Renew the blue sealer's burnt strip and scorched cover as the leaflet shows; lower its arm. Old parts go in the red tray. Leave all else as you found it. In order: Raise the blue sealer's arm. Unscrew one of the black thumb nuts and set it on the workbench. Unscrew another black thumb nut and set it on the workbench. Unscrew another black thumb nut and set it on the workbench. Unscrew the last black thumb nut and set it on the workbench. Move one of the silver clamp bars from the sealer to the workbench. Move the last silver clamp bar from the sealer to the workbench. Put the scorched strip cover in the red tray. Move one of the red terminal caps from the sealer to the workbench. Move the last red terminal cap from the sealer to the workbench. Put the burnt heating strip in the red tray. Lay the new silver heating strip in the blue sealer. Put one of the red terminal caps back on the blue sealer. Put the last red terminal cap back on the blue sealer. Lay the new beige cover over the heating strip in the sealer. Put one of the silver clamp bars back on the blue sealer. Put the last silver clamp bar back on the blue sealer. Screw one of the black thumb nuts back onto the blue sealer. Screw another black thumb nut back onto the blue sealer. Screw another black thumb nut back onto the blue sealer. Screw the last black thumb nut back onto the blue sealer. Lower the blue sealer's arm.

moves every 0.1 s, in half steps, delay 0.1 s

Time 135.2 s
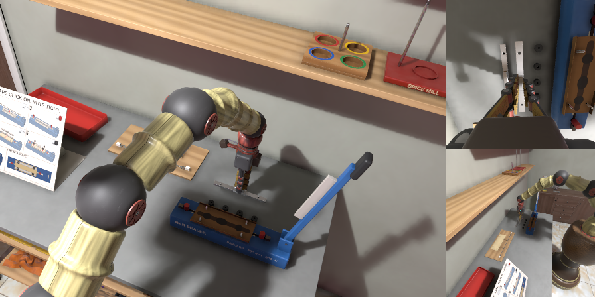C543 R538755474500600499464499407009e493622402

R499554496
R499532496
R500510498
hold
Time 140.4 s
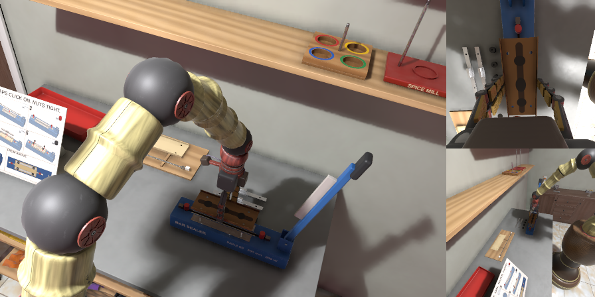C543 R523734437500600500464500407077e481590376

hold
B500502500
B501509500
B502520500
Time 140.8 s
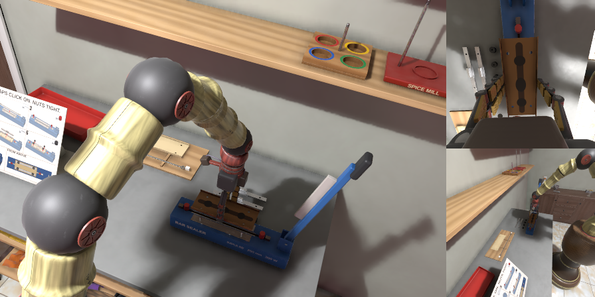C543 R523734437499600500464500407077e480590377

B502532500
B503542500
B503552500
B504559500
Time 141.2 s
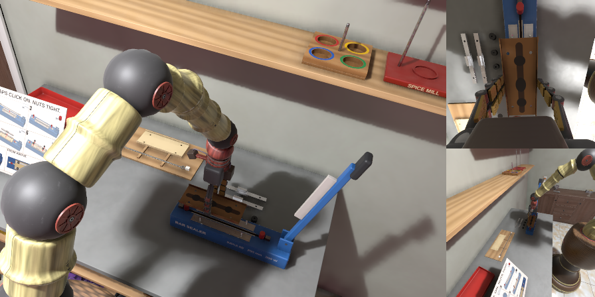C543 R508734445500600500464500407077e466590385

B505566500
B505570500
B505573500
B505573500
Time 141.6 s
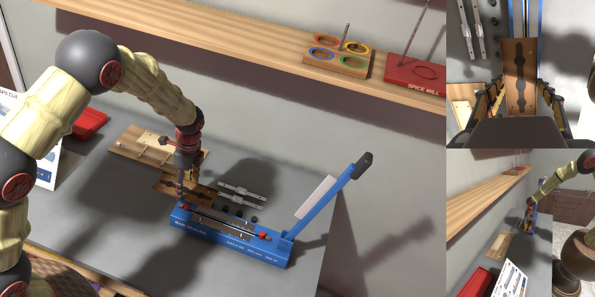C543 R488734457500600500464500407077e449590394

B505572500
B505569500
B505564500
B504558500
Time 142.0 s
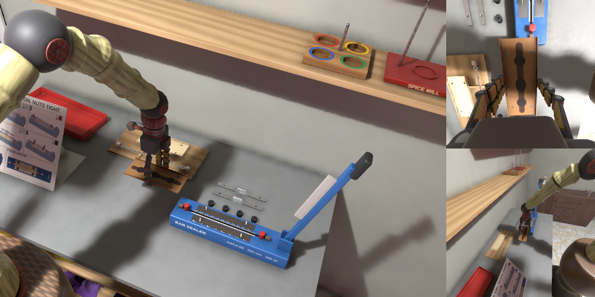C543 R463734470500600500464500407077e424590408

B503550500
B503540500
B502529500
B501518500
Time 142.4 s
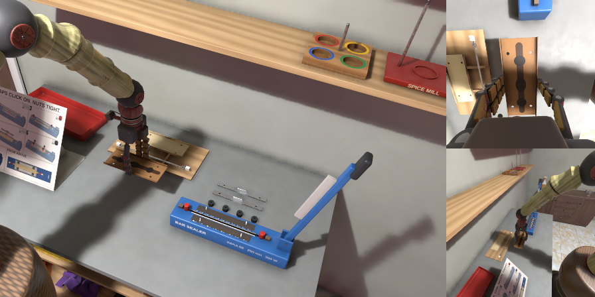C543 R445734480500600500464500407077e404590419

hold
hold
hold
hold
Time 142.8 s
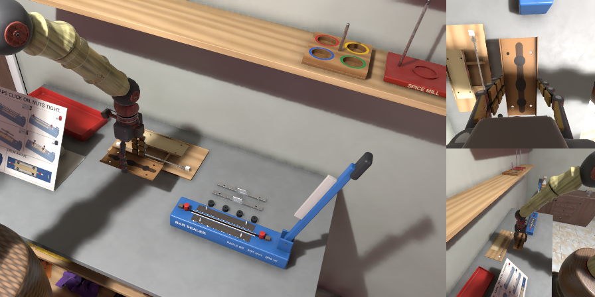C543 R444734481500600500464500407077e402590420

hold
R491502514500504500500
R485508532500508500500
R473516566500514500500
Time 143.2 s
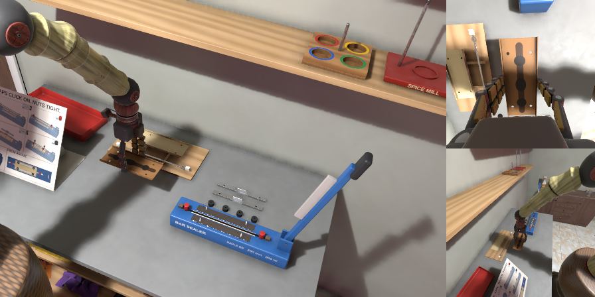C543 R443735484500600500461500408077e402591422

R458520592502520500500
R443514614502524500500
R434506619502522500500
R427496616502518500500
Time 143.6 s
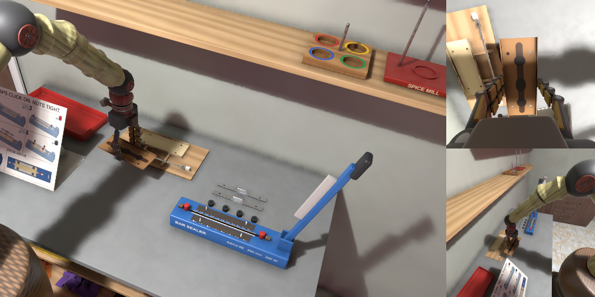C543 R433738505500600499448499415077e398599435

R420494612502512500500
R412496605
R407496600502496501500
R401496594502488501500
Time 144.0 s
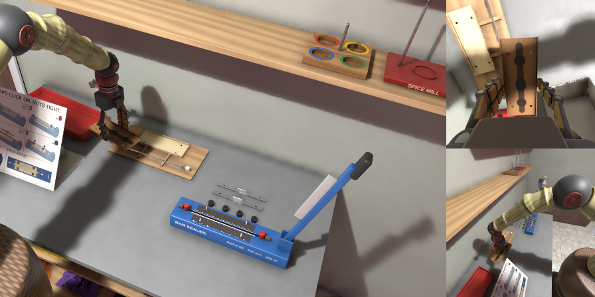C543 R416738527501600499444500417077e389607446

R398496588502484501500
R393496585502486501500
R390496584502488501500
R390496580502490501500
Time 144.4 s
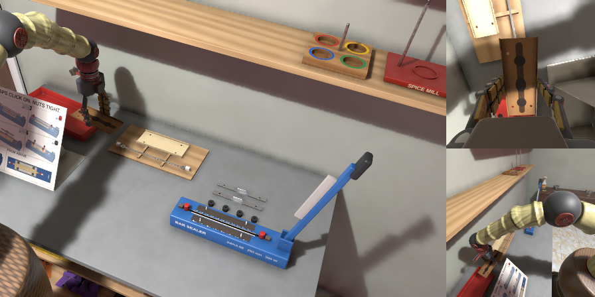C543 R395738546500600499452500412077e378615456

R387498576502492500500
R386496575
R386494573
R395496566
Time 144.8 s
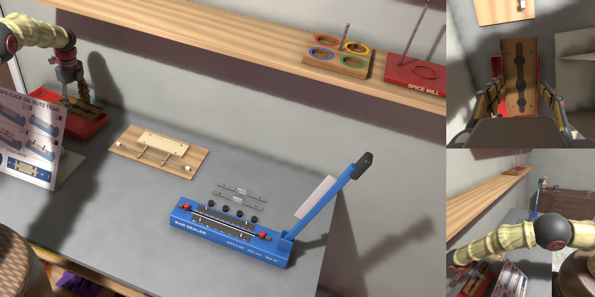C543 R374738560501600499455500410077e369624462

R407502557502502501500
R432526541
R455552525
R480560509
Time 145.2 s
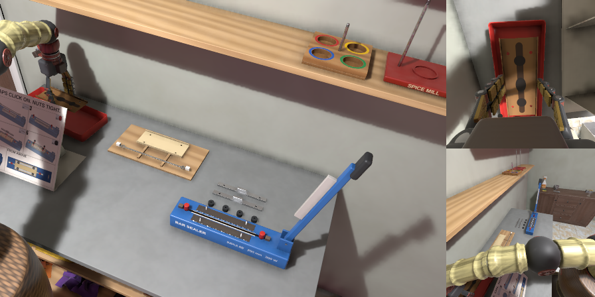C543 R356744571501600499455500411077e359642470

R494546501
R501522496
hold
hold
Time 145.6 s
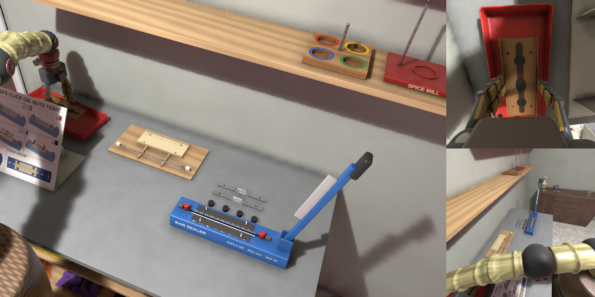C543 R355751572500600500455500411077e358647471

hold
hold
hold
hold
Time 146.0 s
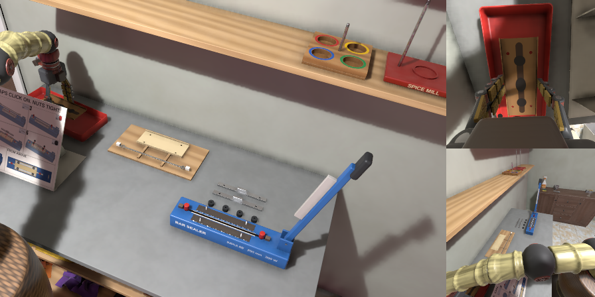C543 R355750572500600500455500411077e358647471

hold
R497512497
R491530498
R491556496
R495564497500500500510
